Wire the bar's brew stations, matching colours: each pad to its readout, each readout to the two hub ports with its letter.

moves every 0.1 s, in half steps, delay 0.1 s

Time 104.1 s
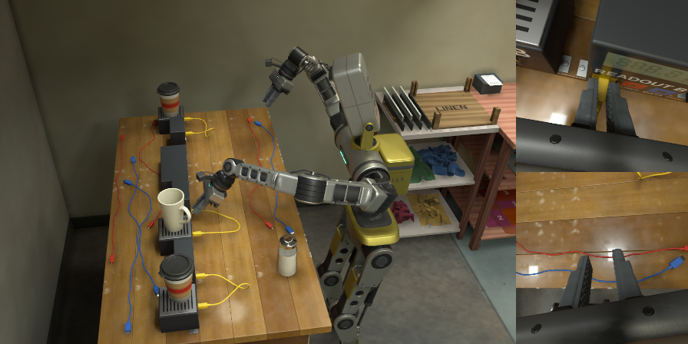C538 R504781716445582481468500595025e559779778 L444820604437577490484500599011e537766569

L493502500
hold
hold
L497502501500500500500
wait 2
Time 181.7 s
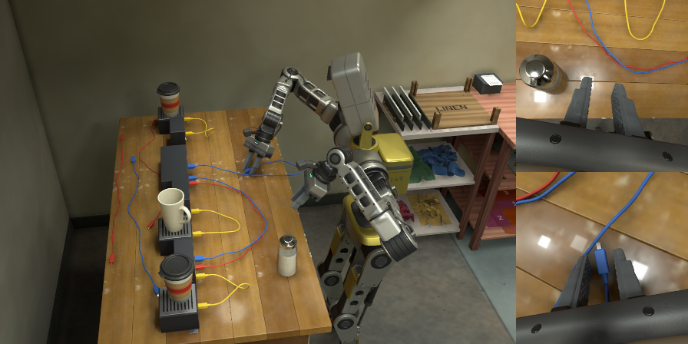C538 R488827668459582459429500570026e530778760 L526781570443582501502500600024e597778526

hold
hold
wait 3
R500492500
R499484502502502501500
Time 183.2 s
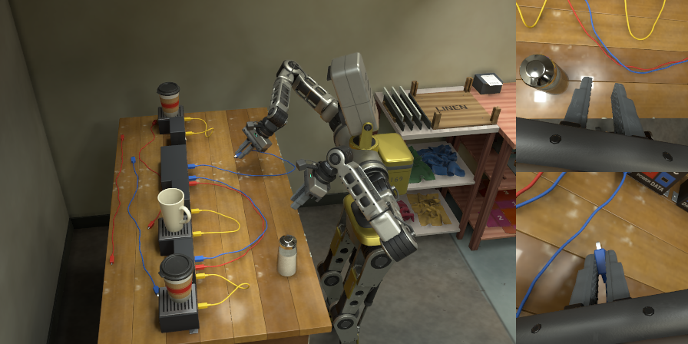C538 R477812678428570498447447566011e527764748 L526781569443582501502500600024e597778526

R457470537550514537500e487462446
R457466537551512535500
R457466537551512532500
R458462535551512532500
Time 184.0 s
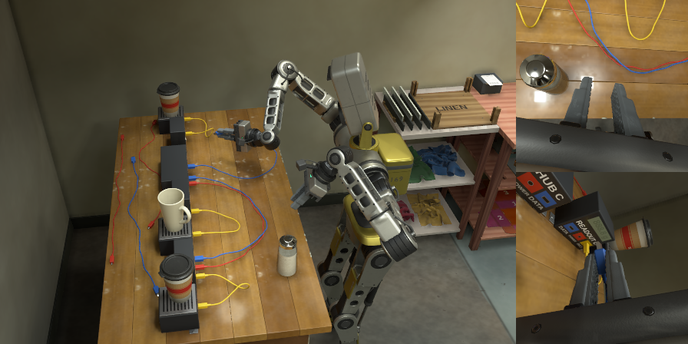C538 R458797694411507546496400507010e522755727 L526781569443582501502500600024e597778526

R479538518500506500500
R489576510475504487500
R496594507459504476500
R499594502453502470500
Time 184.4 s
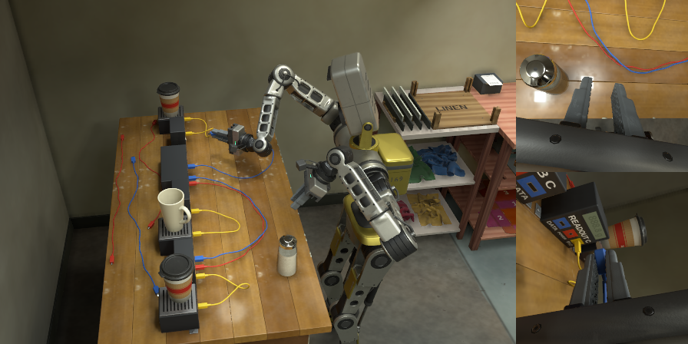C538 R454807697414512550493401512010e518762729 L526781569443582501502500600024e597778526

R501576498453502465500
R501558498461502465500
R501538498471502474500
R501522498482502484500
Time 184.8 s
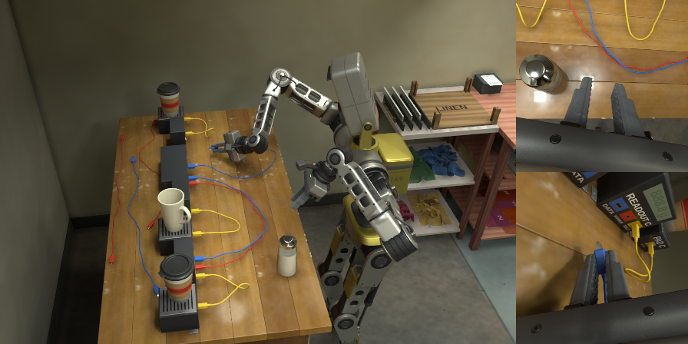C538 R454823697423549541470416545010e518767737 L526781570443582501502500600024e597778526

R501510498491500492500
hold
hold
hold
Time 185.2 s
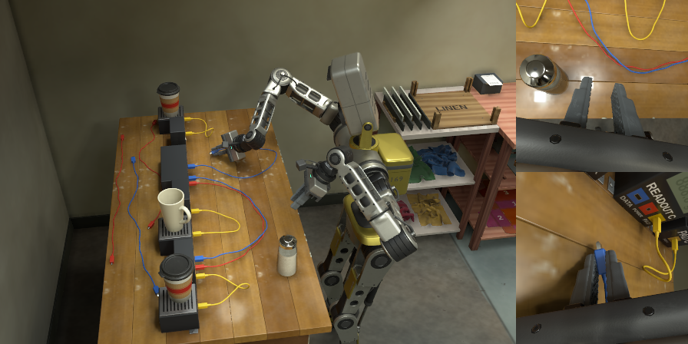C538 R454825697425554539466419548010e519768738 L526781569443582501502500600024e597778526

R500500500500500500510
hold
R501506498
hold
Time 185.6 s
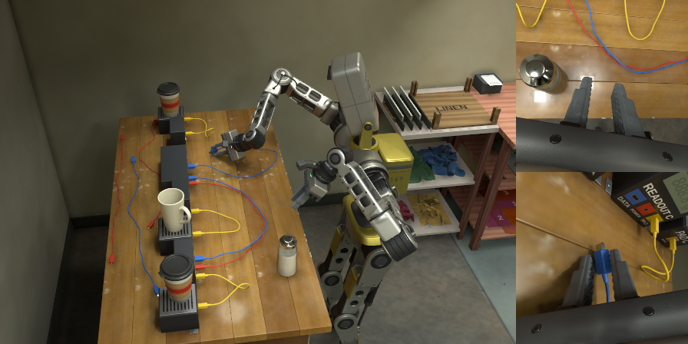C538 R454824697425553539467419548020e519768739 L526781570443582501502500600024e597778526

R504504498
R507500497
R513490491
R519476489e508480495
R521470490495500497500
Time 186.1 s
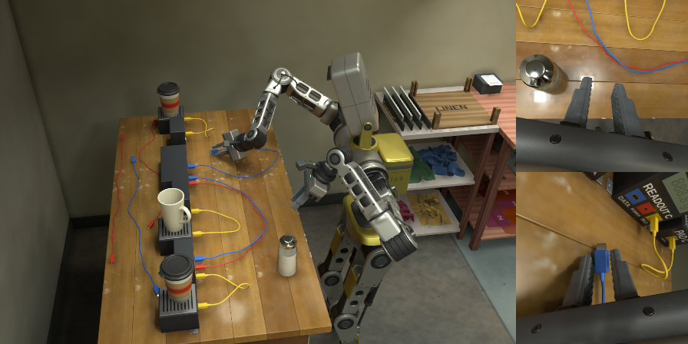C538 R456821696425554539467419548020e520766738 L526781569443582501502500600024e597778526

R520474494488500497500
R518482502475502494503
R513490509462502490500
R511494512451500488500
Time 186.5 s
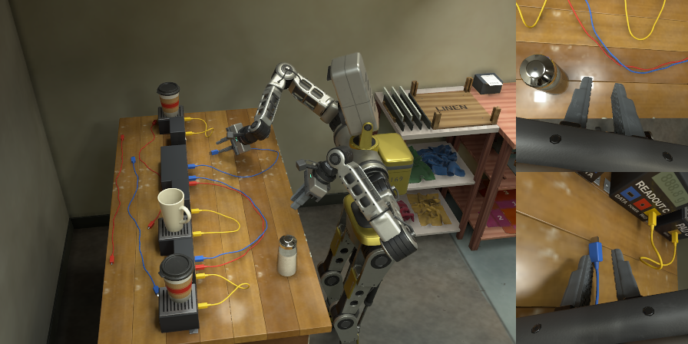C538 R460817696429564528463431562023e524765746 L526781569443582501502500600024e597778526

R512498515447502487500
R511498516444502488504
R509498515442500487500e553538570
R510496514445500486500
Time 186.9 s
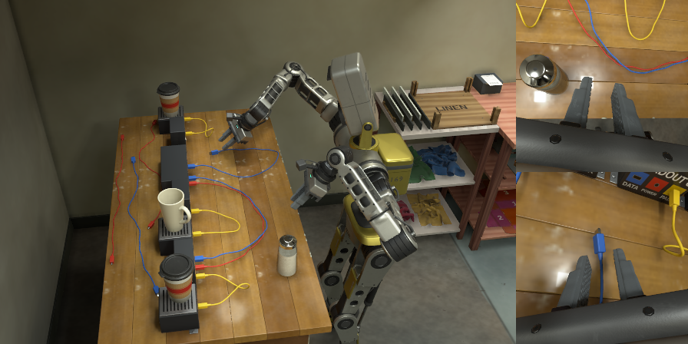C538 R463817699436577498458467585027e535773762 L526781569443582501502500600024e597779526

R509494513451502488500
R508496510460502491500
R506498506473500494500
R502498504483500496500
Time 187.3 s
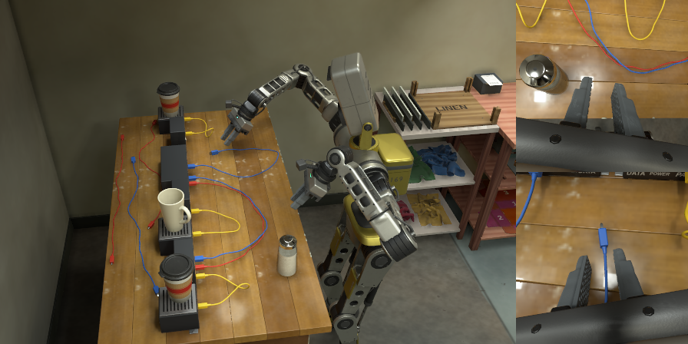C538 R465816701441577475458497591027e543780770 L526781570443582501502500600024e597778526

hold
R500500500
hold
hold
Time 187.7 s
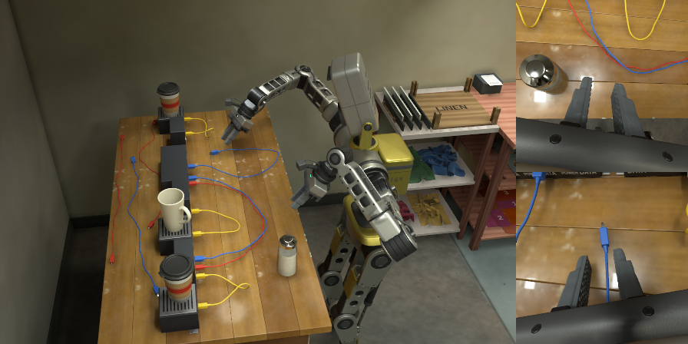C538 R465816702442577473458500591027e543781771 L526781569443582501502500600024e597778526

R494502498504500493500
R486508496508502484500
R475514491515504469500
R466518490520504458497
